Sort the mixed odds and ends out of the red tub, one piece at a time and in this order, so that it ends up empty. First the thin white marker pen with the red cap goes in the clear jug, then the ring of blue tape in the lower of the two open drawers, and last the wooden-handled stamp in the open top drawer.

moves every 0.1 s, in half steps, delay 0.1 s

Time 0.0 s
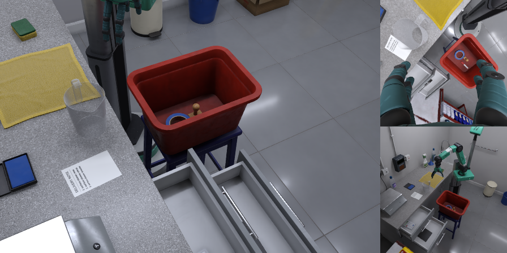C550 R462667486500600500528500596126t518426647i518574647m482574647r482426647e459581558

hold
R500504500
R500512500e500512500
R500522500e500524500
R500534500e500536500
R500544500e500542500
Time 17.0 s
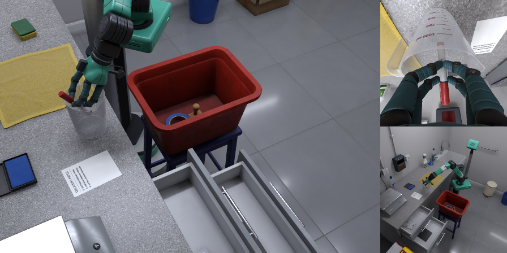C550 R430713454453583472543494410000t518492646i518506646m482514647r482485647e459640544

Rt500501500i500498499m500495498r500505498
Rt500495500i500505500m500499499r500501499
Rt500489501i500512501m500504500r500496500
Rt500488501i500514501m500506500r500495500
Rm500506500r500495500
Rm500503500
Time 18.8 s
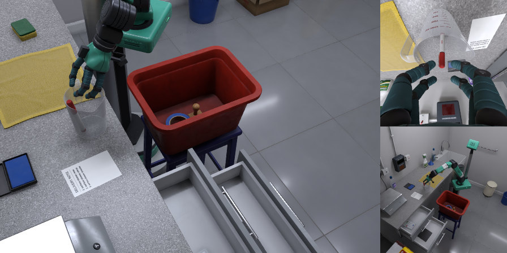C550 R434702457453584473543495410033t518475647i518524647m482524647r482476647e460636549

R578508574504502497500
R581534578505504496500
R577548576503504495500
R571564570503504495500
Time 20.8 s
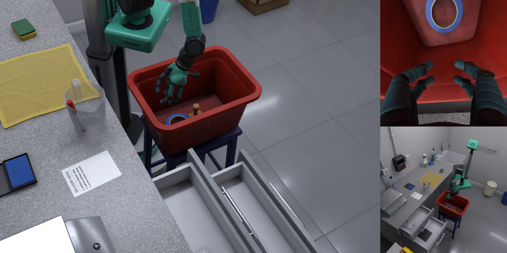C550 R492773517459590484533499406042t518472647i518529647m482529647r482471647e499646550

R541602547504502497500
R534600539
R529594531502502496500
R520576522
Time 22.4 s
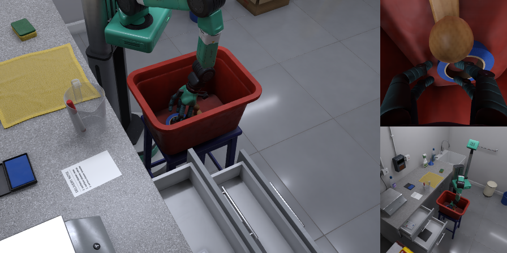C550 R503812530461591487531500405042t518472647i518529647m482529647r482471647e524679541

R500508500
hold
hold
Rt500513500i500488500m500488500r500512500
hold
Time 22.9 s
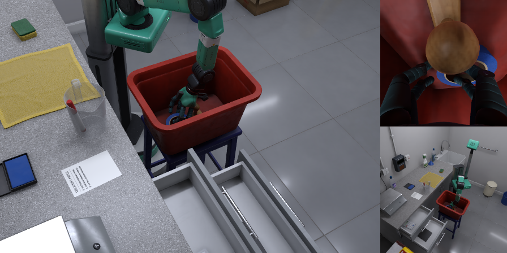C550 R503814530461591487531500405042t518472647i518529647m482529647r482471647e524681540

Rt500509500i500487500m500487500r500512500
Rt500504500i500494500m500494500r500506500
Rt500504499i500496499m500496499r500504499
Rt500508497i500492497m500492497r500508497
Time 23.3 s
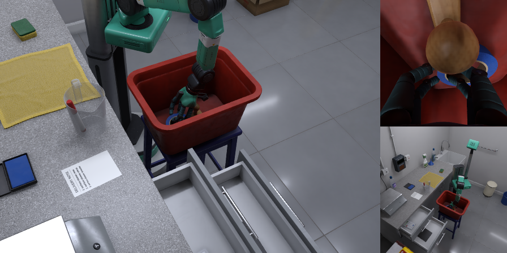C550 R503814530461591487531500405018t518483647i518517647m482517647r482483647e524681540

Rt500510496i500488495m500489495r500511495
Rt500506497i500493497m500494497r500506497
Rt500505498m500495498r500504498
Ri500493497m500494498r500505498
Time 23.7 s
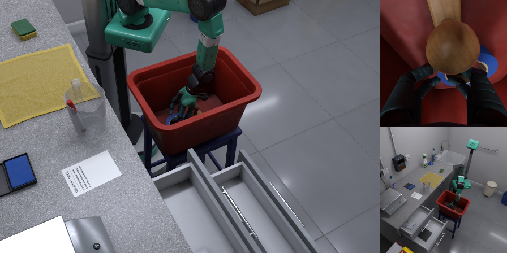C550 R503814530461591487531500405016t519485646i518517646m482516646r482485646e524681540

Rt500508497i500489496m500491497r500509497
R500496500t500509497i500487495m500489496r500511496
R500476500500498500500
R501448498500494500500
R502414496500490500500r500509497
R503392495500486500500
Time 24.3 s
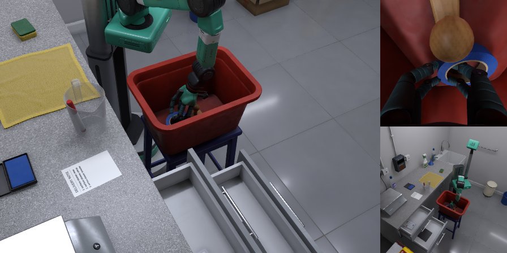C550 R503810530461591487533500406014t519486646i518516646m482514645r482488645e523677541

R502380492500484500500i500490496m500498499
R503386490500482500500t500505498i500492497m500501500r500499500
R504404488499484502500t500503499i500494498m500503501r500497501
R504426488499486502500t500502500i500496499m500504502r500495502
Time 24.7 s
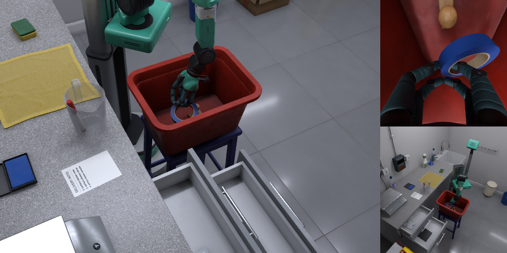C550 R503788528464592483543500410013t518487646i518516646m482507643r482493643e514657550

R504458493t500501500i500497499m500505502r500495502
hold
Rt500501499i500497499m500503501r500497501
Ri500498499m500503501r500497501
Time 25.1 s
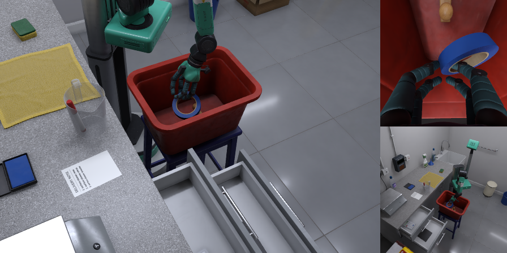C550 R504778527464591480548500412015t518486647i518517647m482512645r482488645e508649555

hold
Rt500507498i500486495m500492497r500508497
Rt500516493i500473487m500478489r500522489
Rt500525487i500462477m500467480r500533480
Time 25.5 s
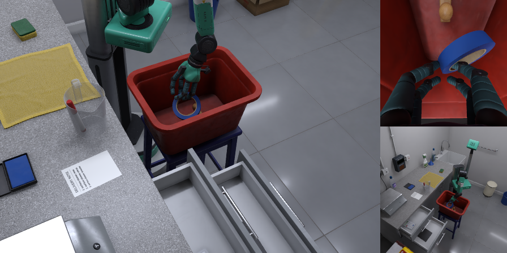C550 R504778527464591480548500412015t518487646i518517647m482513645r482487645e508649555

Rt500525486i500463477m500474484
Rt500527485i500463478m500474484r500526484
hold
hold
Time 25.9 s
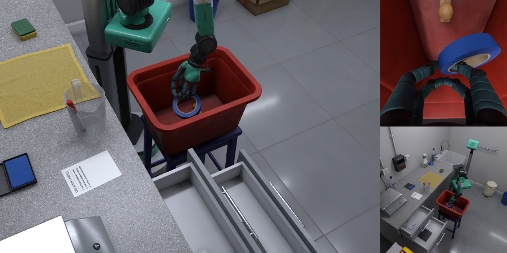C550 R504778527464591480548500412010t518488646i518514645m482505642r482495642e509649555

R501482498500496500500
R501460494500494500500
R504430488500490500500
R507412479500484500500
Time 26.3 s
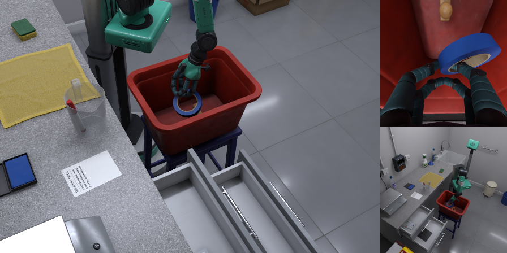C550 R504773526464591480551500414010t518488646i518514645m482505642r482495642e507647557

R513400468500478500500
R516400457500474500500
R525406441499470502500
R530418428499466502500
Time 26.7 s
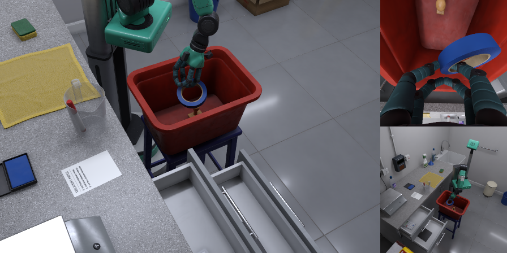C550 R507754519468591474563501423010t518488646i518514645m482505642r482495642e496636565

R537438415499462502500
R541458406499460502500
R546482398499460502500
R548502394497462501500
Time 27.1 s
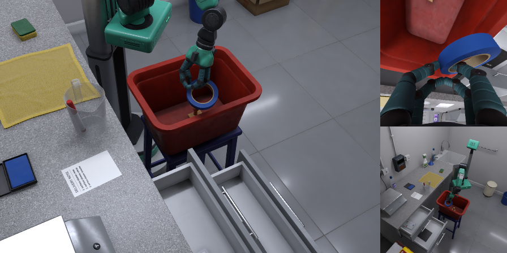C550 R515742502474591467581501441010t518488646i518514645m482505642r482495642e492635565

R548520394497462501500
R546534398497464501500
R546548402498466499500
R543556403498466499500
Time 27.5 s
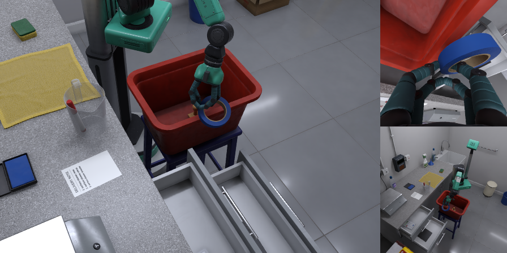C550 R524747481483590461593502463010t518488646i518514645m482505642r482495642e497643554

R540564408497466501500
R539568410497468501500
R539574414498468499500
R537578415498468499500
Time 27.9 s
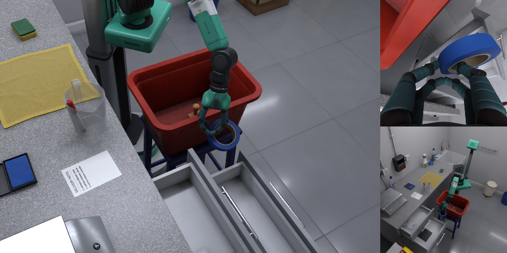C550 R533759462491590458599502484010t518488646i518514645m482505642r482495642e502656540

R535582419498468499500
R535584421498468499500
R537586422498468499500
R535590426498468499500
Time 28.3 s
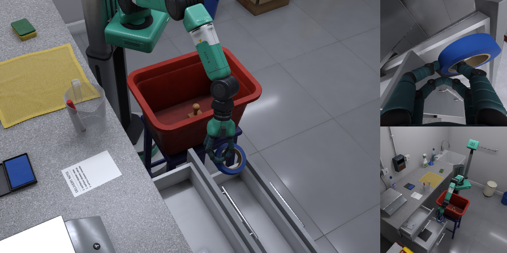C550 R540775446500590456600503506010t518488646i518514645m482505642r482495642e505674528

R531594435498472499500
R528596444498474499500
R522594459498480499500
R517590473498486499500
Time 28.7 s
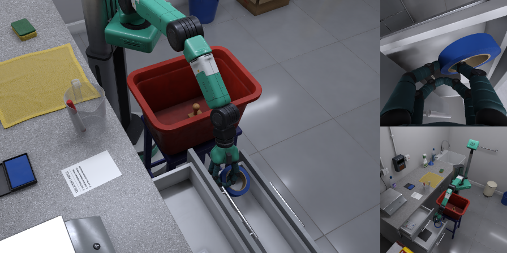C550 R546793434508590457597503525010t518488646i518514645m482505642r482495642e507698519

R509578487
R505566496500496500500
R501550498
R500540500
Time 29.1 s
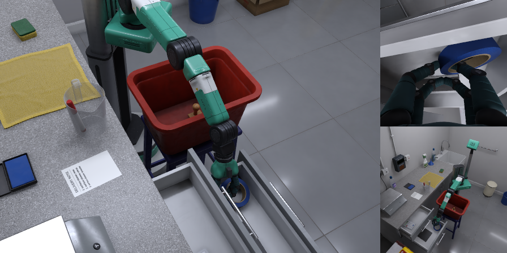C550 R548808431510590457595503530010t519488646i518513645m482505642r482495642e507717517

R500530500i500465480
R501522503
R500512500t500528484i500467482
hold
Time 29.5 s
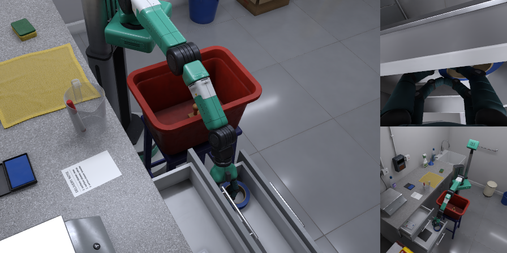C550 R548813431511589457595503530010t519487646i518512644m482505642r482495642e507723517

R499504502
hold
hold
hold
R500502500t500515493i500482493m500486493r500514493
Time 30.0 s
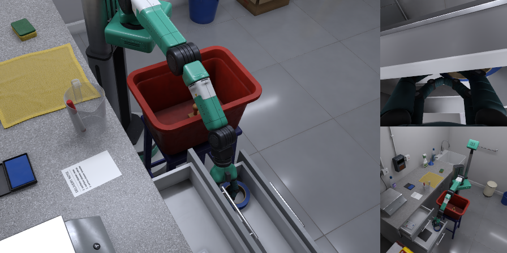C550 R548814431511589457595503530009t519487646i518512644m482505642r482495642e507724517

Rt499500500i500499500m500499500r500501500
Rt500498500i500502500m500502500r500498500
Rt500497500i500504500m500504501r500497500
Rt500492499i500509500m500511502r500491501
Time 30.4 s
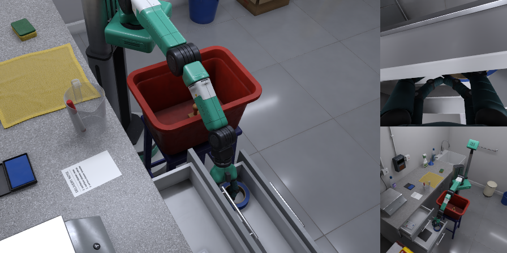C550 R548814431511590457595503530015t519484647i518515645m482506642r482492643e507724517

Rt500491499i500511501m500515503r500488502
Rt500494500i500507501m500518504r500488503
Rt500498500i500502501m500518504r500492502
Rm500516504r500495502
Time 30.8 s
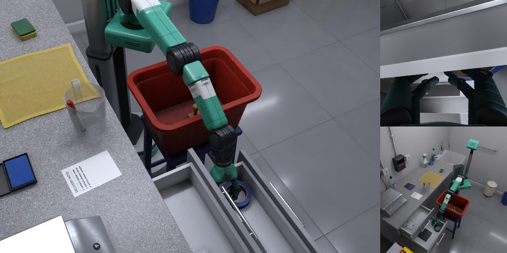C550 R548813431511589457595503530032t519476646i518524646m482518644r482480645e507724517

Rt500501500m500513503
Rm500511503
Ri500498500m500510503
Rm500509503
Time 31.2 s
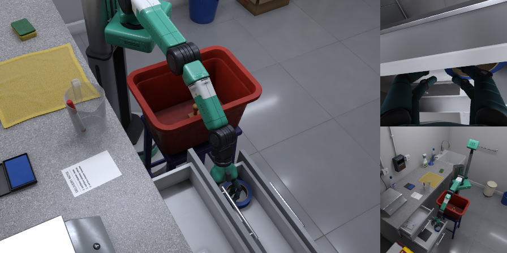C550 R548813431511589456596503530033t519477646i518525647m482525646r482477647e507724517

Ri500497500m500508503
Rm500507502
Ri500496499m500506502
R499498502
R498482504i500496499m500505502
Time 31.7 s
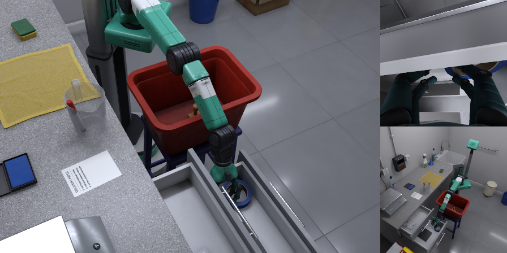C550 R548813431511589456596502529033t519477646i518525647m482526647r482477647e507723517

R499456506504502502500i500496499
R499428511504504502500t500497500i500501500m500499499r500497500
R498412524508508502500t500491500i500509500m500502498r500491500
R498406538512512502500i500510500m500502498
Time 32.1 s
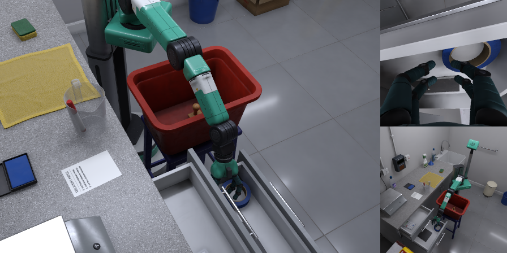C550 R548805432510590458596503528030t519476646i518522646m482530648r482477647e507715517

R496402550517516502500
R493404560520520504500
R490406565522522505500
R490406569523524503500
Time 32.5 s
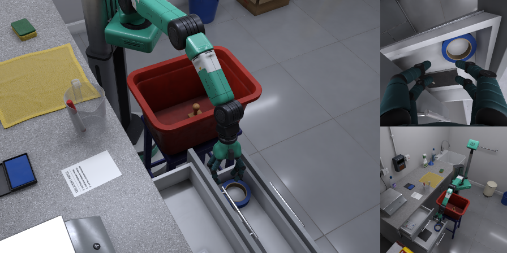C550 R547787441505594466598502519048t519468646i518531646m482532646r482469647e508695520

R489410571524524502500
R485412574524526502500
R483418577525526500500
R481424583525526500500
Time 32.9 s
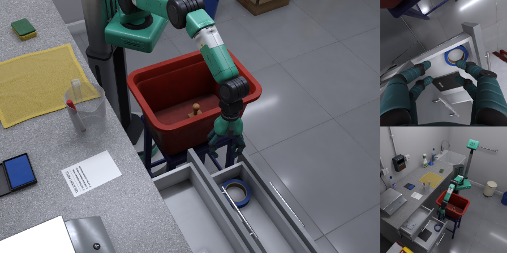C550 R544769456499598481600502503048t519468646i518532646m482532646r482468647e507679526

R479434589524528497500
R478442592525528495500
R475454598525528495500
R472466603526528494500
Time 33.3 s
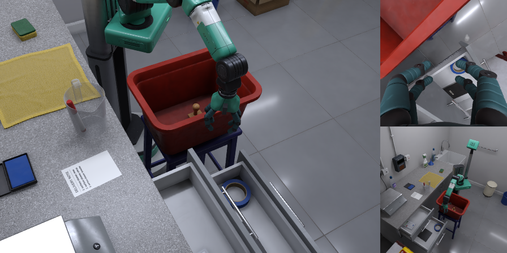C550 R540755473498600497599501484048t519468646i518532646m482532646r482468647e502664534

R470482606526530494500
R470494606525530491500
R469510604524528490500
R469524604524528490500
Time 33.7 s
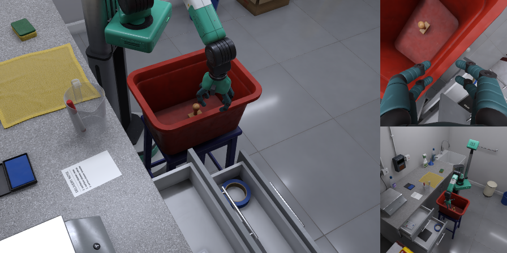C550 R535751494504599513594501465048t519468646i518532646m482532646r482468647e496652542

R469540599524528490500
R472554594523528487500
R476568587521528486500
R480578580518526487500
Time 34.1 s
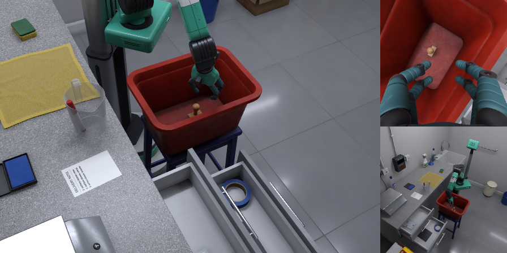C550 R529758515515595526585500448048t519468646i518532646m482532646r482468647e491646545

R484588571516522488500
R487594563513520489500
R490596552510518490500
R492592541509514491500
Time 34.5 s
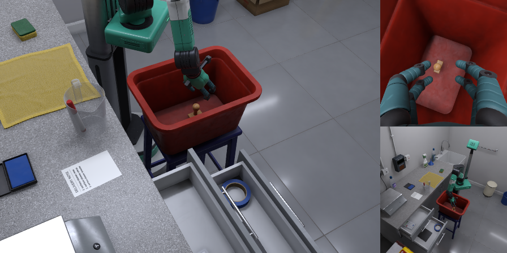C550 R526774530528590533576500435048t519468646i518532646m482532646r482468647e491651540

R497578528506510492500
R497560519505506496500
R500536509501504498500
hold
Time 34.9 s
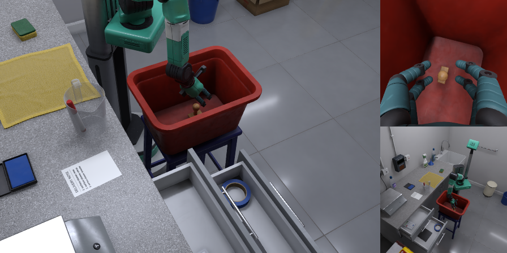C550 R525790536535587535571500429048t519468646i518532646m482532646r482468647e494662530

R500502500
hold
hold
R502514501
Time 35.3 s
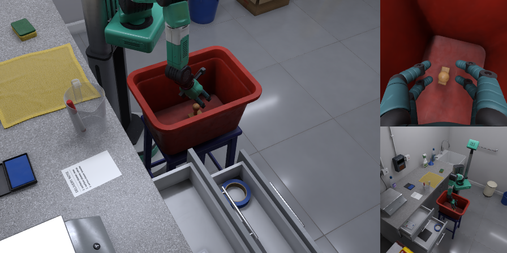C550 R525792536535587535570500429048t519468646i518532646m482532646r482468647e495664529

R502530501501500498500
R502544501
R500544500
R500534500500502500500
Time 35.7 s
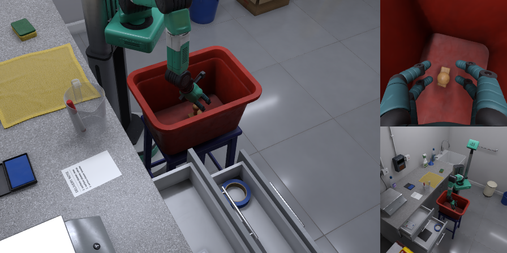C550 R525798537536586535570500429048t519468646i518532646m482532646r482468647e496668527

R500520500
R500510500
hold
hold
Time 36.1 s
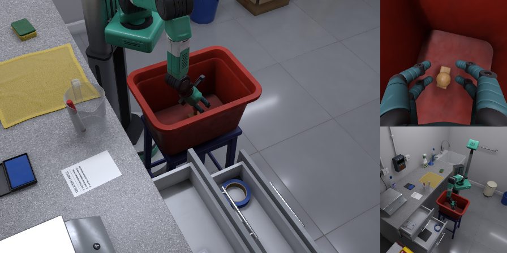C550 R525802537536586535569500428048t519468646i518532646m482532646r482468647e497673524

hold
Rt500512500i500488500m500488500r500512500
hold
Rt500508500i500493500m500492500r500507500
Rt500505499i500491498m500491498r500509498
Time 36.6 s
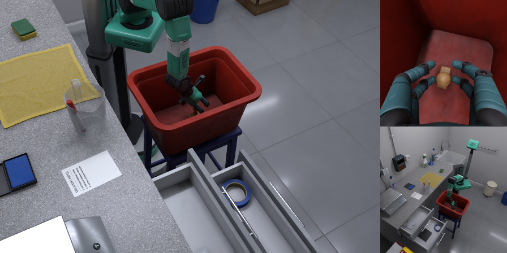C550 R525802537536586535569500428028t519478646i518522647m482523647r482477647e497673524

Rt500511496i500483494m500482494r500519493
Rt500517493i500474489m500473489r500528488
Ri500481492m500475490r500526489
Rt500492504i500512506m500498501r500500501
